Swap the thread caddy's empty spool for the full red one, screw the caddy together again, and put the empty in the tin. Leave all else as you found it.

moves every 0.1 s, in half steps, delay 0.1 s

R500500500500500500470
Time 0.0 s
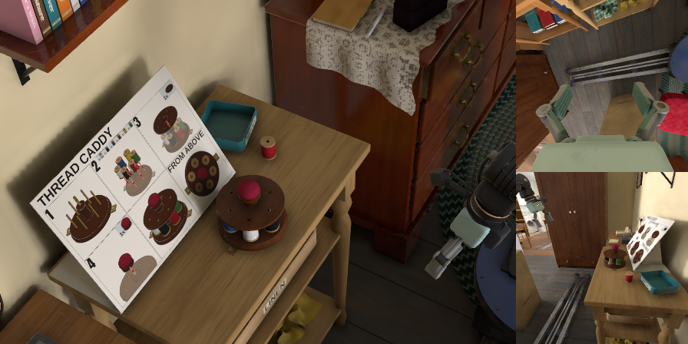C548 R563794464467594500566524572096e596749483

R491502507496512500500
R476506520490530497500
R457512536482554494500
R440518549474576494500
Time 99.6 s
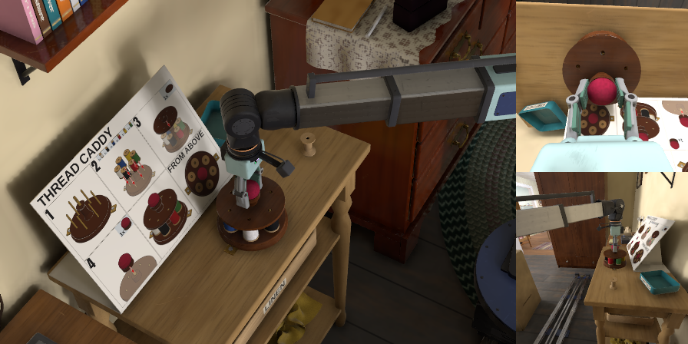C548 R474829534500600500437500422043e499775539

R500502502500624500500
R500502502500624500500
R500502502500624500500
R500502502500620500500
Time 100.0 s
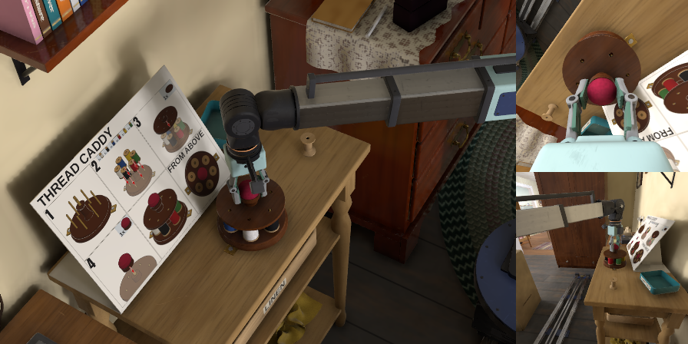C548 R474829534500600500401500487043e499775538

R500502502500608500500
R500502502500596500500
R500502502500588500500
R500500500500580500500
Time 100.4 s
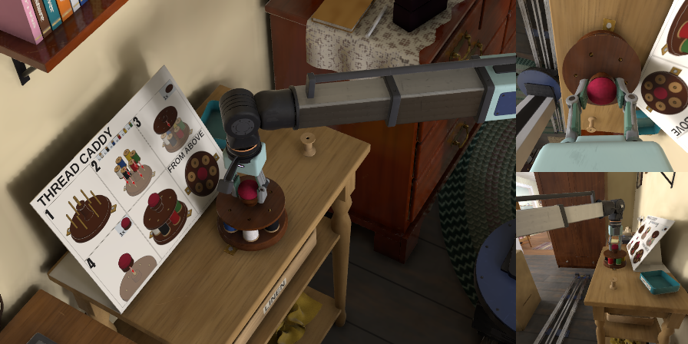C548 R474830534500600500411500546044e499775539

R500500500500556500500
hold
hold
hold
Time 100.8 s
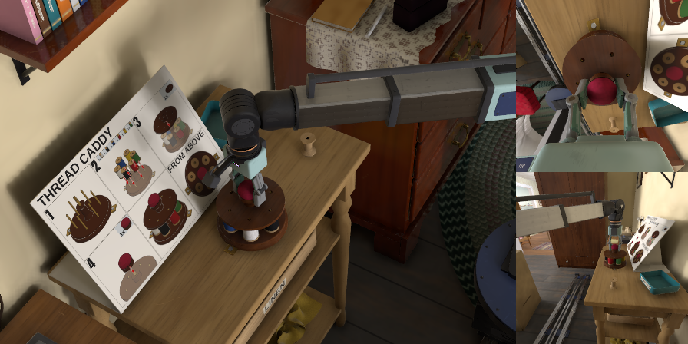C548 R474830534500600500425500566043e499775539

hold
R500500500500502500514
hold
hold
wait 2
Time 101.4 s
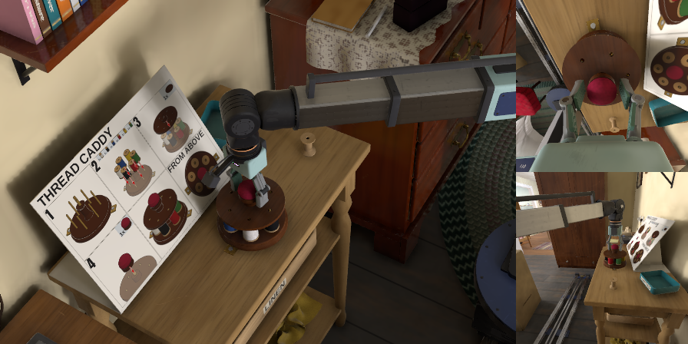C548 R474830534500600500425500566057e499775539

hold
R500494500
R500486500
R500472500
R500462500
R505450508498502502495
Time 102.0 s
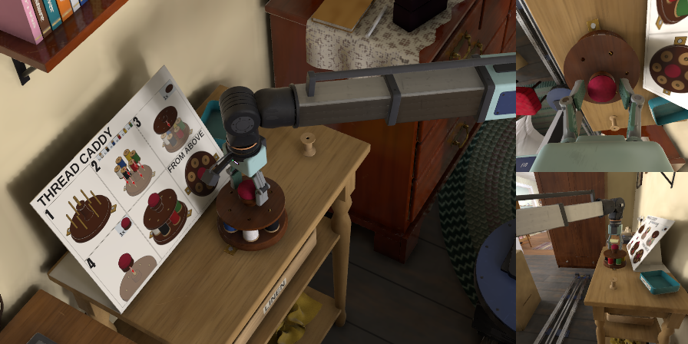C548 R474827534500600500425500567057e499772539

R516444523496504504500
R536458549491510507500
R554488575487518515500
R566518594482524521500
